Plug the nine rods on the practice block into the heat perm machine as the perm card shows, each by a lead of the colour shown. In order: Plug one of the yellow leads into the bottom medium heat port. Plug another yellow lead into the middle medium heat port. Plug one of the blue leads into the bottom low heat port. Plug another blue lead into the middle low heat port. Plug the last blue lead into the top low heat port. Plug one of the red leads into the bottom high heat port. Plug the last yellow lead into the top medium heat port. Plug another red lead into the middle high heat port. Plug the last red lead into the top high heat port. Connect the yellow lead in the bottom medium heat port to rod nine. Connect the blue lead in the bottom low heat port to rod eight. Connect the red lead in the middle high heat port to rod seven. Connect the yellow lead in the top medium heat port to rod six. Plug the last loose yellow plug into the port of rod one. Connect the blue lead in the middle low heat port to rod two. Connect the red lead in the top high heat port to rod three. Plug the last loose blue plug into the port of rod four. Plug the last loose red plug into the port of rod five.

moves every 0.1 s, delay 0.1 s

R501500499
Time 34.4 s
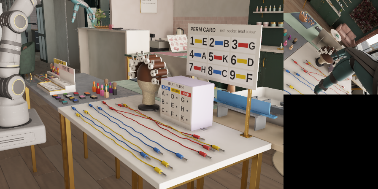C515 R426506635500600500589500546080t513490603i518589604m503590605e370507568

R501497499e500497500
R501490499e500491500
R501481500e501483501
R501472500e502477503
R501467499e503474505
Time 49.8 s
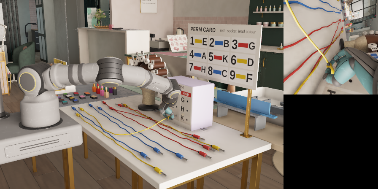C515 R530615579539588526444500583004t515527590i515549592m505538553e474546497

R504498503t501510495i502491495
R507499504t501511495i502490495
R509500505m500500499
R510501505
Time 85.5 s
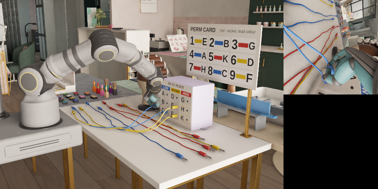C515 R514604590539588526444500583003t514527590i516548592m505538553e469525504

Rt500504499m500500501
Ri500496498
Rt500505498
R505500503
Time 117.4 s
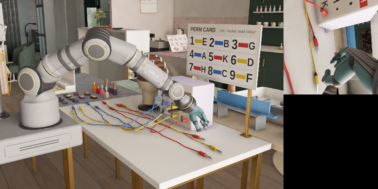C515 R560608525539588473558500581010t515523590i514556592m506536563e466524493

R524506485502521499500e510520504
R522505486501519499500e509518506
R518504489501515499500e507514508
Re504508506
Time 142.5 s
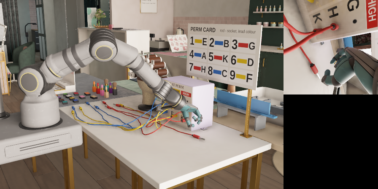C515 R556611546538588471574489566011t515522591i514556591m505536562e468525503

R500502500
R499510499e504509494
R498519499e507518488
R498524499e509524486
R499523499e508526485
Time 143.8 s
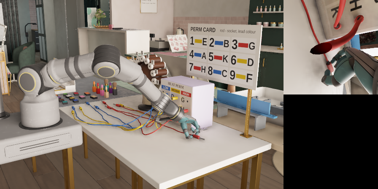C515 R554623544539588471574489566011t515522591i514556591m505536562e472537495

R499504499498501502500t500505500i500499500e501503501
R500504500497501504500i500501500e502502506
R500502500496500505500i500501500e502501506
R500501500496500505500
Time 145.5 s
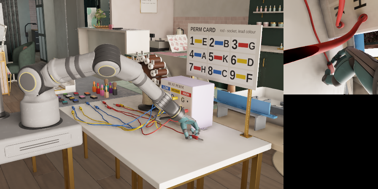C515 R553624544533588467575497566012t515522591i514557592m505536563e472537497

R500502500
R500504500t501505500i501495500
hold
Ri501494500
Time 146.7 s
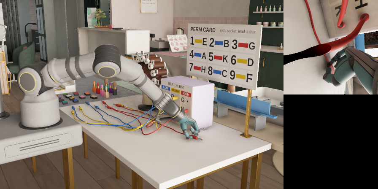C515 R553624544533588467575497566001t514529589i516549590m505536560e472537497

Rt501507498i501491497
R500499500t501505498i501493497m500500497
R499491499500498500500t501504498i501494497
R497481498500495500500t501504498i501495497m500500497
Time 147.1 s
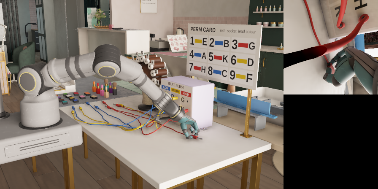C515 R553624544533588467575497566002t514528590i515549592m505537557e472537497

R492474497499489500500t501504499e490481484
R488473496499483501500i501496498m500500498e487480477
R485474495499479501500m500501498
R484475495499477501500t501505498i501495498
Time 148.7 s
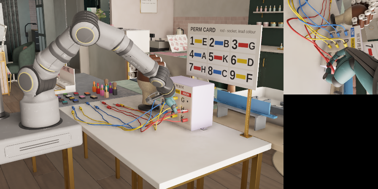C515 R533596548548588503491502600002t515528589i517548591m506538553e456511491

R489487515499477500500t501507497i500493496e505508494
R495491517499476500500t501503499i499496498e511515497
R504497519499477501500t501502499i499497498e520524502
R511502521499478501500e525531507
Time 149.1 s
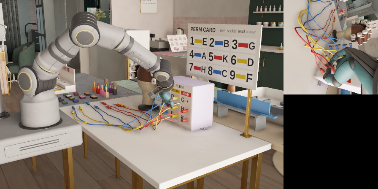C515 R530592552546588513468503595003t515527590i516549592m506538553e458513490

R513505520499482500500t500504499i500496498e525531510
R512505516499486500500t500506498i501494497e520527510
R508504510499491500500t500508497i501493496
Rt501509496i502492496
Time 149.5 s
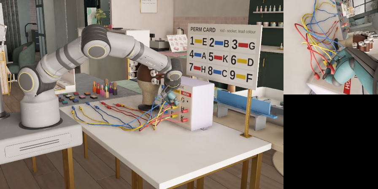C515 R533593559542588522448504585004t515527590i515549591m506538553e465522492

Rt501507497i501493496
Rt501503499i501496498
hold
hold
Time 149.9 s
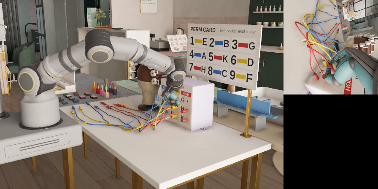C515 R534594560541588523444504583003t515527590i515548591m506538553e467525494

R506501503
R510502507e507514503
R513503508
R511503508500501499500
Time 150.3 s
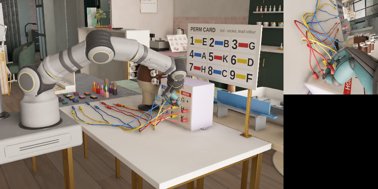C515 R535594561541588523444504583004t515527590i516548591m506538553e468526494

R509502505
R507501505
R507500505
R507499505
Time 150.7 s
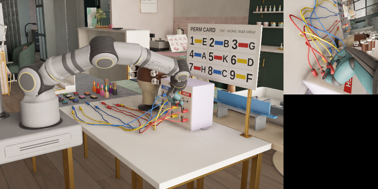C515 R538595563541588523445504583004t515527590i516548591m506538553e470530496

R505499503
hold
hold
hold
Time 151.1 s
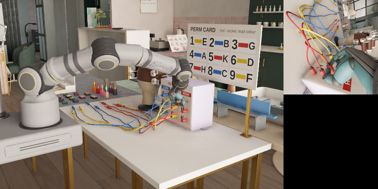C515 R540595565541588523445504583004t515527590i516548591m506538553e471531498

R501497500t500505498
R502494501t501509496i501492496m500500501
R504494503t501510495i501491495
R506496505t501511495i501490495
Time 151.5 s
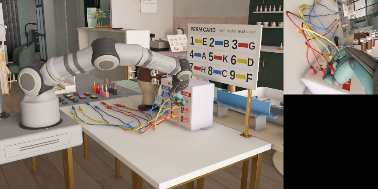C515 R540594565542588523445504583003t515527590i516548591m506538553e471531498

R509499505t501511495i502489494
R510499505t502513494i503487492m500500499
R511499505t502515493i503485491
R512500506t502517491i504483489
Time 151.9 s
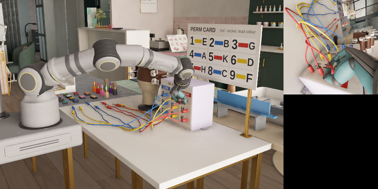C515 R542593566541588523445504583003t515528590i515549592m505538553e472533501

R512500506t502519490i504481487
R513499507t502520488i504479485
R515499508
R514499508
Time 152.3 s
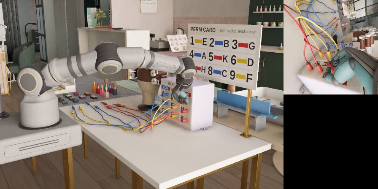C515 R545593568541588523445504583001t516529589i516549592m506538552e473536504

R510499505i504479484
hold
hold
R507499503501501500500
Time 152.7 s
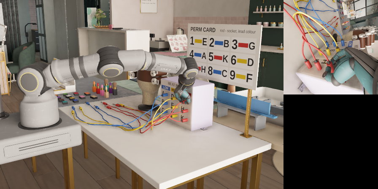C515 R547593569541588523444505583001t518529589i516549592m506538552e474539508

hold
hold
hold
R503498502t499515493i503482488
R499498500t498512495i502485491
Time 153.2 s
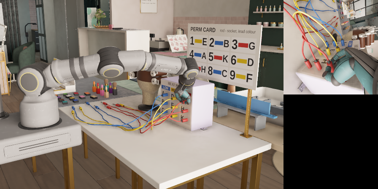C515 R547593569541588523444504583001t518530588i516549592m506538552e474540508

R498498500t498510496i502487492
Rt499507498i501490495
Rt500503499i500496499
Rt501500499i501500500
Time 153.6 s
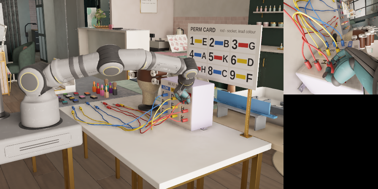C515 R546593569541588523445504583002t517529589i515549592m506538552e473538506

Rt501500499i501501500
Rt501499499i501502499
Rt500499500i500502499
Rt499495501i499506499m500500502
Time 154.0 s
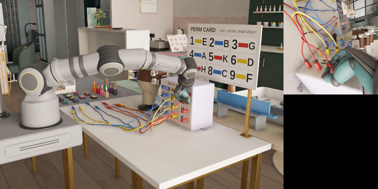C515 R547593569541588523445504583005t518527589i516551593m506538552e473538506

Rt497494502m500499505
Rt497495501m500498506
Rt498500501i499501500m500499506
R496494497t499501500m500500505
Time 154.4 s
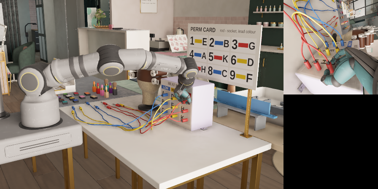C515 R547593569541588523445504583012t516521590i515557592m506536557e473538506

R488483494
R476472490501504502500e484461475
R461465490502509506500
R449462490504514509500m500500501
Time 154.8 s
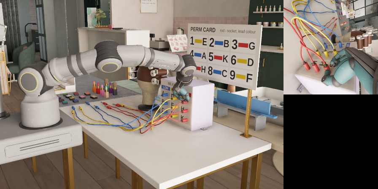C515 R544589567541588523446504584011t515522591i514557592m506536562e471532502

R442462491505517512500
R439463491505519513500
R438463491505519514500e445449480
R438464492505519513500
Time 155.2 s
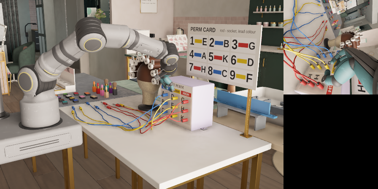C515 R524575564535592520464493593011t515522590i514557592m505536562e454509489

R440464492505519513500
R446469493505517512500
R456475494504514510500
R470484496503510508500
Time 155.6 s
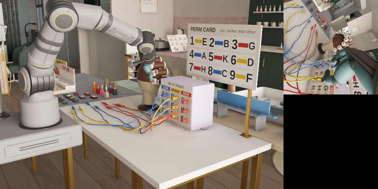C515 R506565561528594519484485598011t515522590i514557592m505536562e438499487

R484491498
hold
R498499500
hold
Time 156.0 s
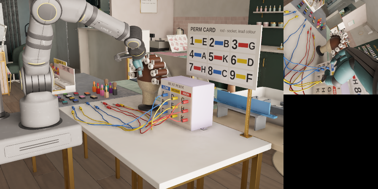C515 R498561560523596519494482598011t515522590i514557592m505536562e429494488

hold
B500501500
B500509500
B500524500
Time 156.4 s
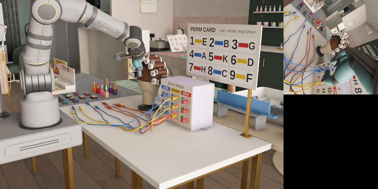C515 R498561560523596519494482598011t515522590i514557592m505536562e428494488

B499540500
B499551500
B499553500
B499547500
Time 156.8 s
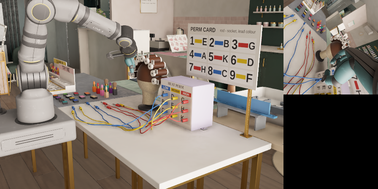C515 R488560574523596519494482598011t515522590i514557592m505536562e420494499

B500534500
B500517500
hold
hold
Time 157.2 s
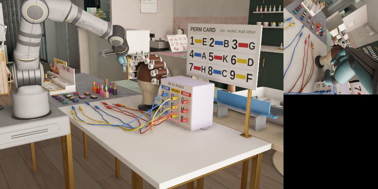C515 R481561584523596519494482598011t515522590i514557592m505536562e412494511

R501500500
hold
hold
hold
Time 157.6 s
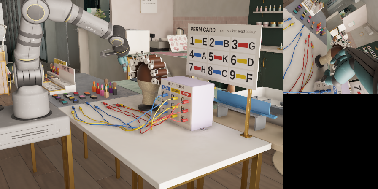C515 R482561583523596519494482598011t515522590i514557592m505536562e412494511

hold
R500500501
R499499505499502501500
R496498510498505503500e496496508
R493497517498509505500e494494512
R490497524497513507500e492493516
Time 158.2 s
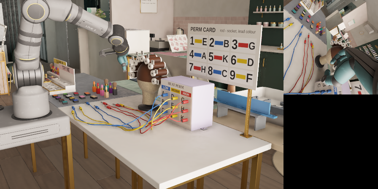C515 R481560585521596517497483599011t515522590i514557592m505536562e412494512

R486498531497517508500e489492522
R482500538497520509500e487491527
R478503543498523510500e484491532
R473507548500525510500e483491536
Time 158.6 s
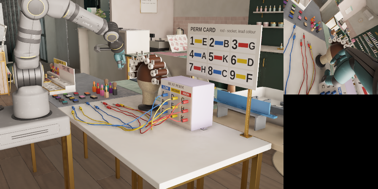C515 R476560595515598510517488598011t515522590i514557592m505536562e409491519

R469513551501527511500e481493539
R464519553503528511500
R460525554505529512500
R457532552507529512500
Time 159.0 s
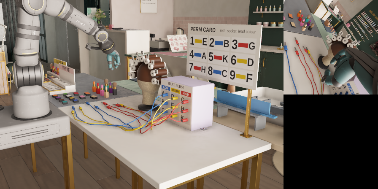C515 R465564612505600507547491588011t515522590i514557592m505536562e402489532

R453539549509528513500
R451544544511527513500e478508544
R450548537512526514500e480511541
R451550530512524515500
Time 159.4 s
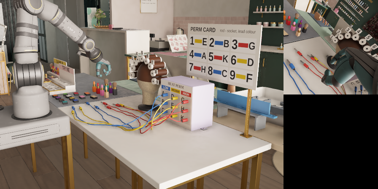C515 R449577628495598517573493568011t515522590i514557592m505536562e394490547

R452551523512522515500
R455550516511520515500e483516534
R458547510510518515500e485516530
R462543505509516514500e487515526
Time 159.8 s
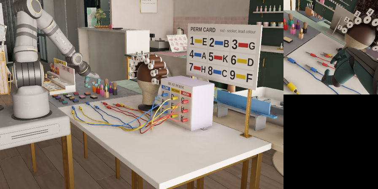C515 R433594636485594531589499546011t515522590i514557592m505536562e388495560

R468537501508514513500e489514521
R474530498507511511500e491512517
R481523497505508509500e494509512
R488515497503505506500
